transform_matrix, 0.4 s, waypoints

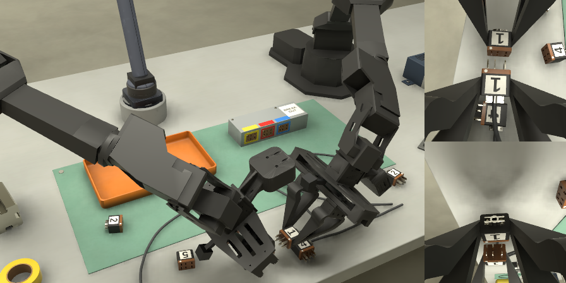R 480 -20 45, -1 56 -83, -100 0 1, 24. L 483 38 54, -3 -55 -83, -100 1 3, 24. Camera 853 -314 577, -70 40 -59, 49 87 0
right matrix: -0.006 -1.000 -0.008 0.480 -0.830 0.000 0.557 -0.020 -0.557 0.010 -0.830 0.045; gripper: 0.024
left matrix: 0.007 -1.000 -0.030 0.483 -0.832 0.011 -0.554 0.038 0.554 0.029 -0.832 0.054; gripper: 0.024

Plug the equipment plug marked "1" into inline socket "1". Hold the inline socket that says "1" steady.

right matrix: -0.004 -1.000 -0.009 0.481 -0.830 -0.002 0.558 -0.019 -0.558 0.009 -0.830 0.045; gripper: 0.020
left matrix: -0.001 -1.000 -0.029 0.483 -0.826 0.017 -0.563 0.037 0.563 0.023 -0.826 0.054; gripper: 0.020
